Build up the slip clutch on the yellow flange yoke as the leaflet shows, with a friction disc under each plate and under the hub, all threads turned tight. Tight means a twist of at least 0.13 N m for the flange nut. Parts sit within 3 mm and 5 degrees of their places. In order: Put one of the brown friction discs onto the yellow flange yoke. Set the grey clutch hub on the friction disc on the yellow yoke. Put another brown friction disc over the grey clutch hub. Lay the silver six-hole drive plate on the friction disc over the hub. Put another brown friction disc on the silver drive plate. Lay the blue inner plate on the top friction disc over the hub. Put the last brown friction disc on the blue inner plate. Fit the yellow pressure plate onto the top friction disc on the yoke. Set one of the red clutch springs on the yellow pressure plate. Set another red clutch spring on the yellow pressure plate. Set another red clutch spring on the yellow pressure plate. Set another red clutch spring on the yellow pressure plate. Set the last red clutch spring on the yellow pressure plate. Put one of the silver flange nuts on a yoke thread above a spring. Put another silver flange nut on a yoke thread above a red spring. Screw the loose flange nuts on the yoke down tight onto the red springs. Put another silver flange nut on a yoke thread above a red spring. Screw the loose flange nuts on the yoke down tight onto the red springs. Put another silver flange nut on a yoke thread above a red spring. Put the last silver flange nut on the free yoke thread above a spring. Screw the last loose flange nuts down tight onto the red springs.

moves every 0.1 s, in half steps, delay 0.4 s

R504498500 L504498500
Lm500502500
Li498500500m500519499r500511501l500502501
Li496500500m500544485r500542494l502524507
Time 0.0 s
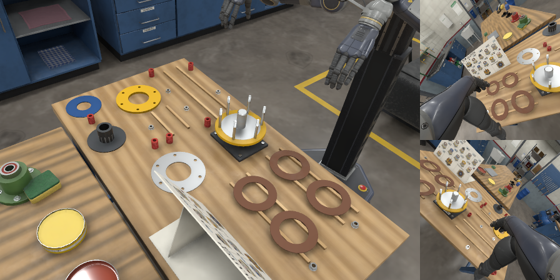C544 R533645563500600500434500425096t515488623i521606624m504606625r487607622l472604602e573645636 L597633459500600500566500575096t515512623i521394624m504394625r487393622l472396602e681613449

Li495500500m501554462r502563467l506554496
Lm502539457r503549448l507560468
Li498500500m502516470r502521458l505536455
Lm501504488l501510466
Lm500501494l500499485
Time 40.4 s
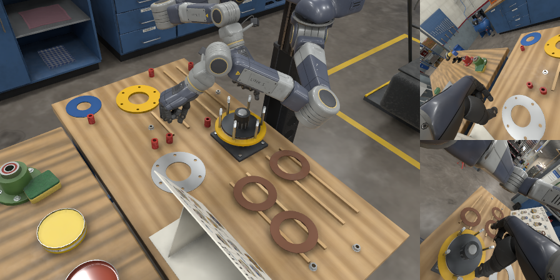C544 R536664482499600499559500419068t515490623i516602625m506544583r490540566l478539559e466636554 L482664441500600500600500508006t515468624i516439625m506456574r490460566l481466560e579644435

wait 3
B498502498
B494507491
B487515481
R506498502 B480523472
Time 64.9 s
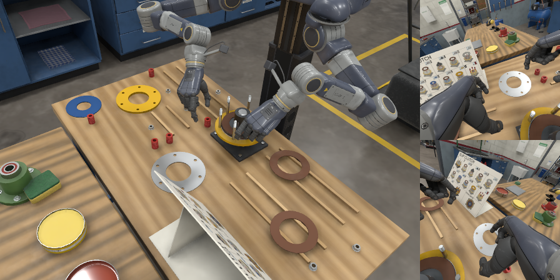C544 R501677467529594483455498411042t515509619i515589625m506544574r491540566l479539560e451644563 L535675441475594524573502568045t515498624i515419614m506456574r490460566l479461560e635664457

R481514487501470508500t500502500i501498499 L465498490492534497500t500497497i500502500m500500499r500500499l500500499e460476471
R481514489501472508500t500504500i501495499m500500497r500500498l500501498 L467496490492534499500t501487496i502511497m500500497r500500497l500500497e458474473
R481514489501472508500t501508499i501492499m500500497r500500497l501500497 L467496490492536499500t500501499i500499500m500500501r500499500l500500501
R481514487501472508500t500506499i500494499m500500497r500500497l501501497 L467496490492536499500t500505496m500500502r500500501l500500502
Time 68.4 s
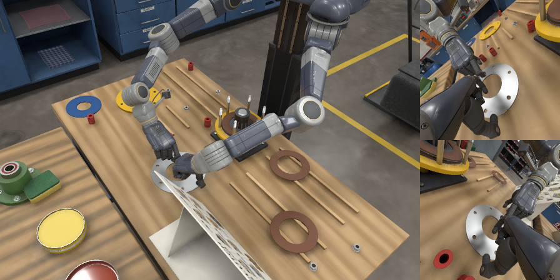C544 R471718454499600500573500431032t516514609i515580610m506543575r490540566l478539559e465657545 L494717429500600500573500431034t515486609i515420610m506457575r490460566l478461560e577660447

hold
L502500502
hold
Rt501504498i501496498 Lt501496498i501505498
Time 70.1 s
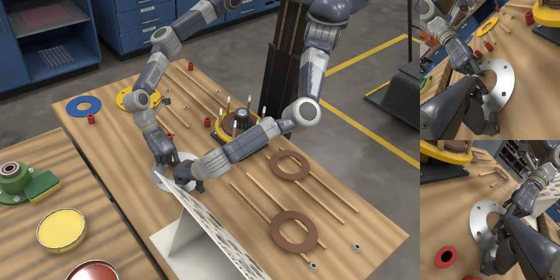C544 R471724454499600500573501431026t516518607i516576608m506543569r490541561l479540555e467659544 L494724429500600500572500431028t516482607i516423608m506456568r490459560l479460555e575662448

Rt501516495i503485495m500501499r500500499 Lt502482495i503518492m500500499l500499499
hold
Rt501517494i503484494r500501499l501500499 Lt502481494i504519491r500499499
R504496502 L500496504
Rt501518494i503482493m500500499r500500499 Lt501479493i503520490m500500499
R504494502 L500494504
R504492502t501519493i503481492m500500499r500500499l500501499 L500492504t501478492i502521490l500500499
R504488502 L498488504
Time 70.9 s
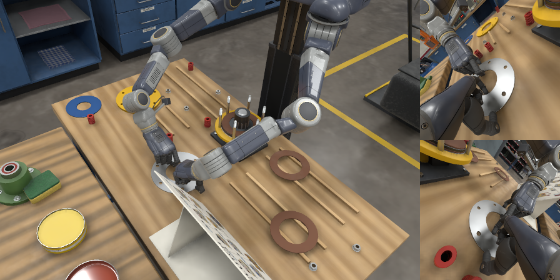C544 R471724454499600500573501431027t517518608i516576608m506544566r490542559l478540554e467659544 L494724429500600500572500431028t516482607i516423608m506456565r490458557l478459552e575662448

R504472502t501521492i503480492m500500499 L498470504t503477492i504522490m500499499r500499499
R504454502 L500452502
R506440504t502522492i504479491m500500499r499501499 L502440504
R510434503 L507432508500496502500
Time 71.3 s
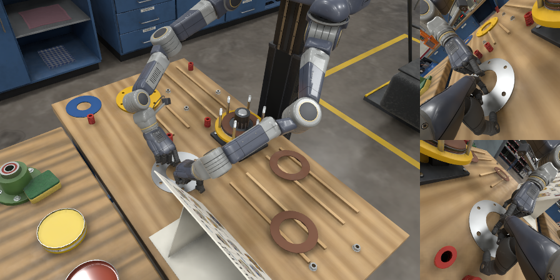C544 R471724454499600500573501431027t516518608i516576608m506544566r490542559l479541553e467659544 L494724429500600500572499431027t516482608i516423608m506456564r490457557l478458552e575662448

R520424507500496500500t502523491i504478490m500500499l500500499e482466503 L519422511e531478482
R531414510500494500500e480460505 L529414516502494502500e543476479
R537406512500492500500t502524490i504477489r500500499e484462505 L539406520502492500500
R543402513500492498500e488464501 L543402521502492500500
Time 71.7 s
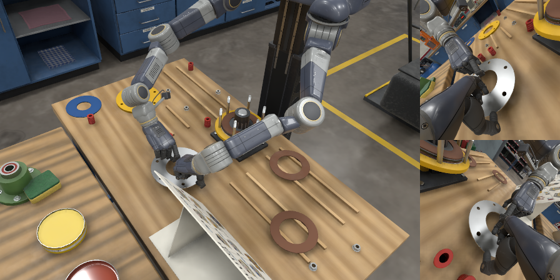C544 R471716454499600500573501431026t516519608i516576608m506544565r490542558l479541552e464656545 L494717429500600500572500431028t517482608i517424608m506455563r490457556l478459551e577660446

R543402515500492498500e490462499 L546402523500490502500
R545406519500490498500e490458501 L548406527500490502500
R554420529498488500500 L557420538502488500500
R561440540498486500500 L565442552502486500500
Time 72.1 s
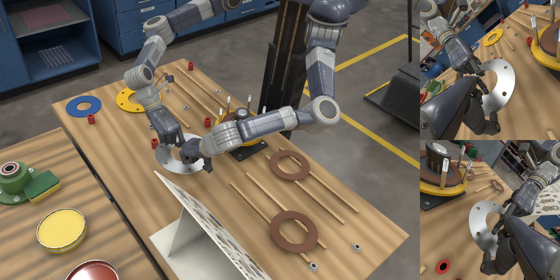C544 R477700456499600500575501434026t516519608i516576608m506544564r490543557l478541552e460649548 L500700432500600500575499434028t517482608i517424608m506455563r490457556l478459551e587656442

R565466552500484498500 L572466565502484502500
R568486558500482498500 L575484573502482502500e582528525
R568494560500482498500 L575494575500482500500e582528531
R568496560500482498500 L575496575500482500500e575530537
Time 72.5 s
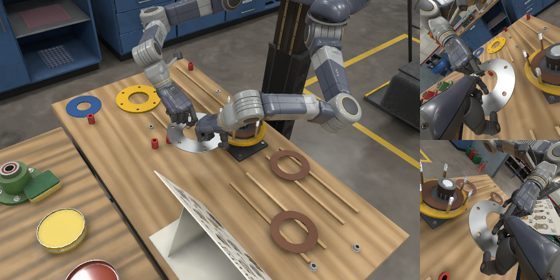C544 R486681460498600500579501439026t516519608i516576608m506544564r490543557l478541551e457641549 L511681437500600499579499439028t517482608i517424609m506455563r490457556l478459551e600652440

R568496560500482498500 L573498575502482500500e571528542
R568496558500482498500e497504510 L573498575502482500500e569526548
R566496556500484498500e498504506 L571496572502482500500e563526552
R559498550500484498500e500506504 L562498566502484500500e555524551
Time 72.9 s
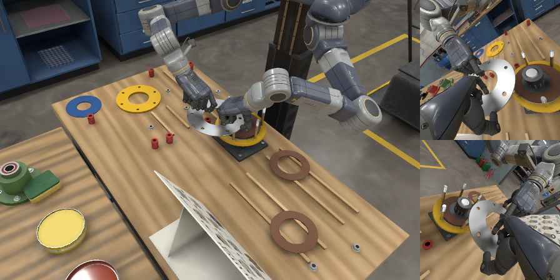C544 R500677471498600500586501449026t516519608i516576608m506544564r490543557l478541551e455643554 L528677452500600499586500449028t517482608i517424609m506455563r490457556l478459551e618658446

R543504539500488498500 L545504549502488500500e541520543
R528508524500492498500 L526508530500492500500e526518532
R515512513 L511512515e513516521
R506514506 L503514508e507514516
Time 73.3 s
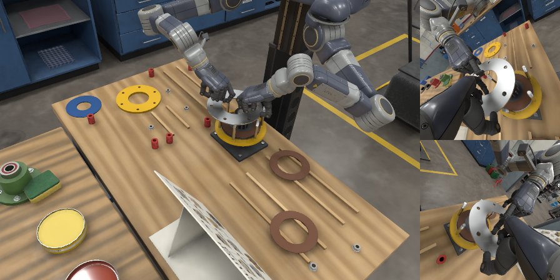C544 R512677482499600500591501459026t516519608i516576608m506544564r490543557l478541551e454644556 L542678466500600499591500459028t517482608i517424609m506455563r490457556l478459551e633664456

R502508504 L498508504e503508508
L498500502500498502500e500502502
hold
hold
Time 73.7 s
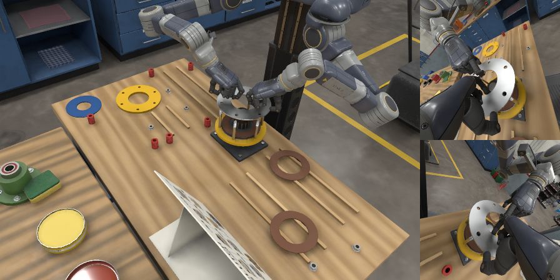C544 R521680489499600500594501466026t516519608i516576608m506544564r490543557l478541551e454646557 L551680475501600499594499465028t517482608i518424609m506455563r490457556l478459551e640668464

R504496502
hold
L498498502
R502500502500500498500 L498500500502498500500
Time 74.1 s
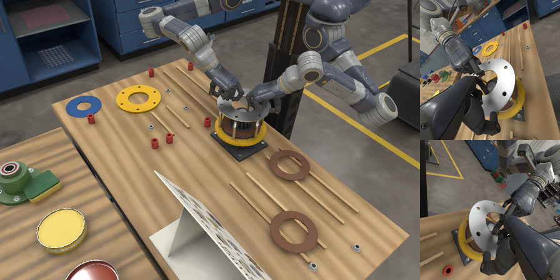C544 R520681489499600500594501466026t516519608i516576608m506544564r490543557l478541551e454647558 L551681475500600500594500465028t517482608i517424609m506455563r490457556l478459551e640669466

R502504502502500498500 L496504500504500500500
R502508502502500498500 L496508500
R502512502502500498500 L498510500502500500500
R502514502 L498512502
R502514502 L498514502
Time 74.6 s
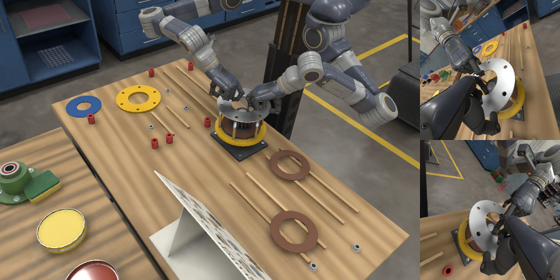C544 R521682489499600500594501466026t516519608i516576608m506544564r490543557l478541551e454647557 L551682475501600500594499466028t517482608i518424609m506455563r490457556l478459551e640669466

R502516504 L498516502
R502516504 L498516502
R502516502 L498516502
R502514502 L498514502
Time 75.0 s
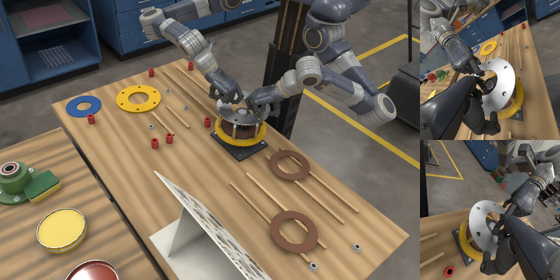C544 R520685489500600502594501465026t516519608i516576608m506544564r490543557l478541551e455649558 L551685475502600502593499464028t517482608i517424609m506455563r490457556l478459551e640671467

R504508502
L498500502
hold
hold
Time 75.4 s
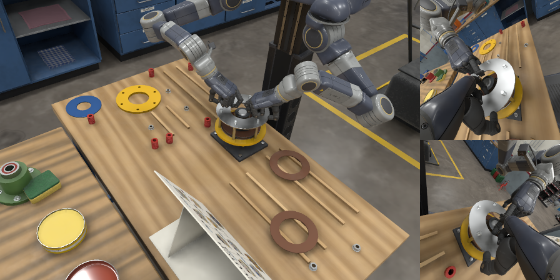C544 R520689489500600502594501465026t516519608i516576608m506544564r490543557l478541551e455651558 L551689475502600502593499464028t517482608i517424609m506455563r490457556l478459551e641673470

R502496504t502518493i503482493m500501499 Lt501482494i502517493
Rt501506498i501494498m500500499 Lt500494498i500506498
Rt500499500i500501500m500499500 Lt500501500i500499500
Rt500498500i500502500m500499501 Lt500502501i500498500
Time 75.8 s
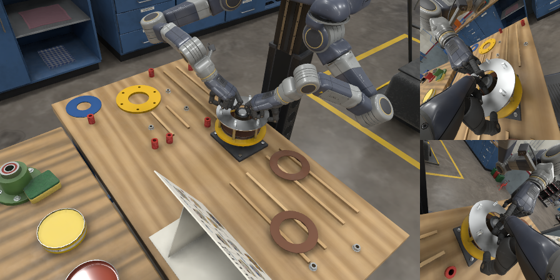C544 R520691489500600502594501465026t516519608i516576608m506544564r490543557l478541551e455652558 L551690474502600502593499464028t517482608i517424609m506455563r490457556l478459551e641674471

Rt499497500i499504501 Lt499504502i499494502m500500501r500501501l500500501
Rt499494502i499504502m500500504r500500502l500499502 Li499496502m500501505r500502503l501502503
Rt499496501m500500506r500500504l500498505 Lt499502500i499498501m500500506r500503504l501502503
Rt500499500m500499507r500499503 Li499500500m500500506r500502506l501502504
Rm500500506r501497504 Lm500500505r500500504l501501505
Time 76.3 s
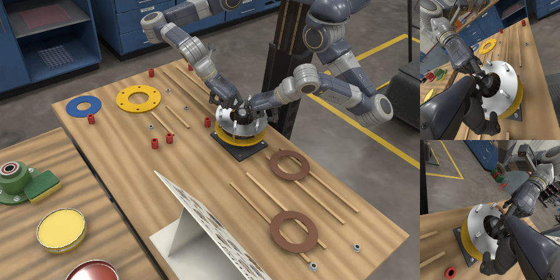C544 R521690489501600502594500465027t516518608i516576608m506544563r490543557l478541551e455652559 L551690474501600502594500465028t517482608i517425608m506455563r490457556l478459551e641674471

Rm500500504r500498504l501500502 Lm500501504r500500504
Rr500498503 Lm500501503
Rm500500501r500500502l501500502 Lr500500502l500500501
R500498502m500500501r500500502l500500502 L500496502
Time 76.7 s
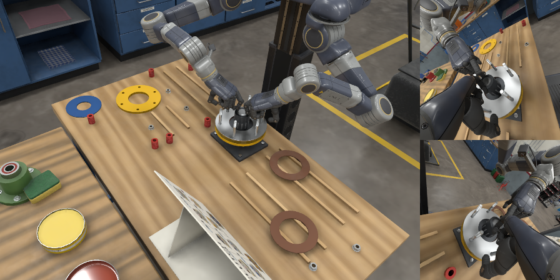C544 R521690489501600502594500466034t516513609i515580610m506543570r490542560l478539556e455652558 L551690474501600502594500465034t516486609i516420610m506455569r490460561l478461555e641674471

R500488502 L500488502m500500501r500500501
R500474502 L500476502
R502456502e494476494 L502458502
R502446502e493466490 L502446502
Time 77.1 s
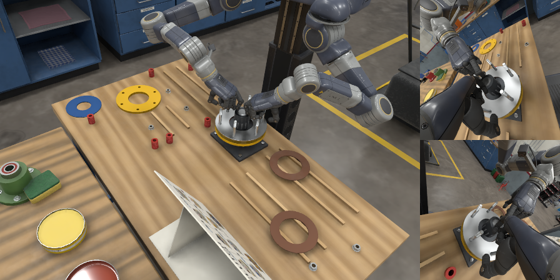C544 R521690489500600502594500466033t516514609i515580610m506543573r490540564l479539558e455652558 L551690474501600502594500465033t516486609i516420610m506456574r490460565l479461559e641674471

R500454504 L500452502
R500468504 L500468504
R500484502 L500484504
R500494502
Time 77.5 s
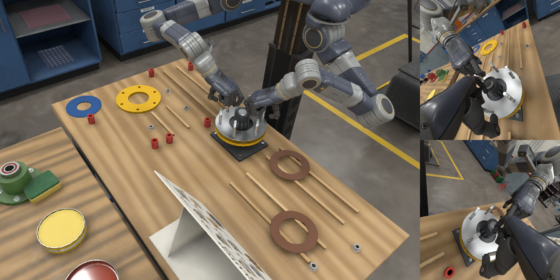C544 R521685489501600502594500466033t516514609i515580610m506543574r490540566l478539559e455649557 L551685474501600502594500465033t516486609i516420610m506456574r490460566l479461559e640671467

hold
hold
hold
Lt500502503i499497504
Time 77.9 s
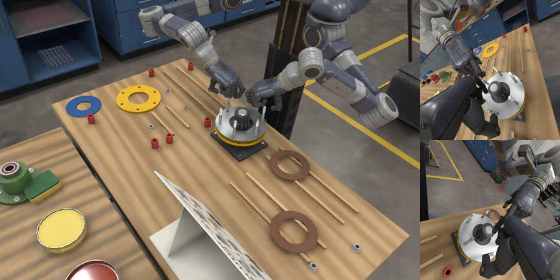C544 R521678489500600502594500466033t516514609i515580610m506543574r490540566l478539559e454645556 L551677475501600502594500465033t516486609i516420610m506456574r490460566l479461559e639667462

L500498502t501508511i498489512
Lt501517513i499481513
Lt498521509i501483508
Lt500516503i502488501
Lt500509500
Lt500504500
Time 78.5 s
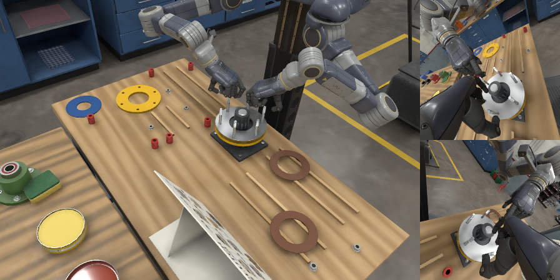C544 R521677489500600502594500466033t516514609i515580610m506543574r490540566l478539559e454645556 L551677474501600502594500465044t516492617i514411620m506456574r490460566l479461559e639667462

Li500499500
hold
hold
hold
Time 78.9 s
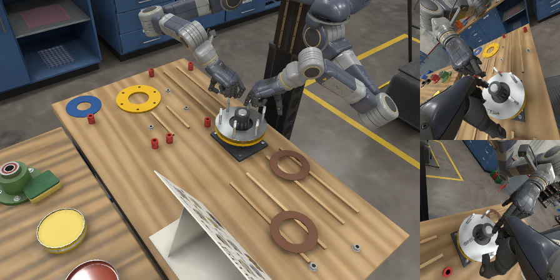C544 R521678489500600502594500466033t516514609i515580610m506543574r490540566l478539559e454645556 L551677474501600502594500465070t516511623i515395624m506456574r490460566l479461559e639667462

hold
Rt500499502i500501502
Rt501494509i499508510
Rt501486514i499517514
Rt499479511i501518510
Rt499482505i501512503
Rt500490500i501507499
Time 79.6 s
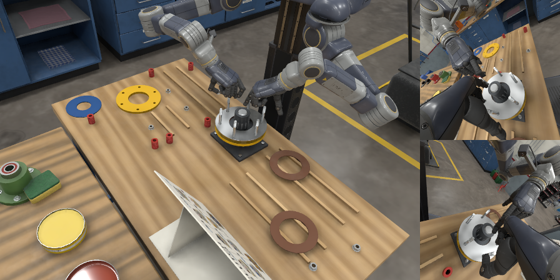C544 R521678489500600502594500466033t516514609i515580610m506543574r490540566l478539559e454645556 L551677474501600502594500465072t515513623i515394624m506456574r490460566l479461559e639667462

Rt499496499
hold
Ri500501500
Rt500499500
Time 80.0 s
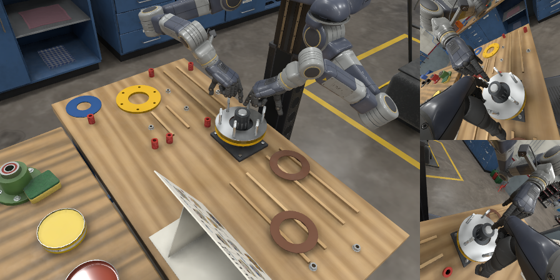C544 R521678489500600502594500466062t516495624i515601625m506543574r490540566l478539559e454645556 L551677474501600502594500465072t515513623i515394624m506456574r490460566l479461559e639667462

hold
hold
hold
B498504496
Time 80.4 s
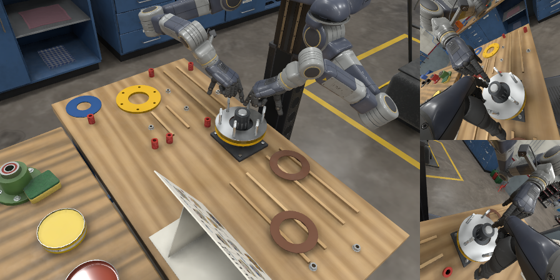C544 R521677489500600502594500466071t515488623i515606623m506543574r490540566l478539559e454645556 L551677474501600502594500465072t515513623i515394624m506456574r490460566l479461559e639667462

B495511489
B491520480
B488528471
B484536463
R506500498500500500500 B481543457
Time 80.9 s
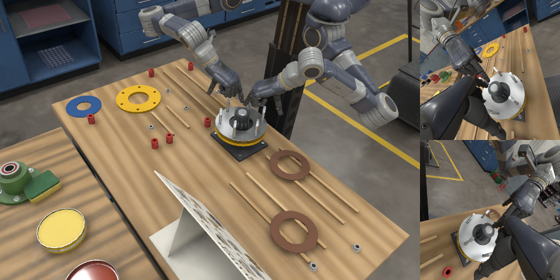C544 R521678489501600502594500465072t515487623i515606624m506543574r490540566l478539559e455645556 L551677474501600502594499465072t515513623i515394624m506456574r490460566l479461559e639667462

B479548451
B478553446
B477557442
B476561439
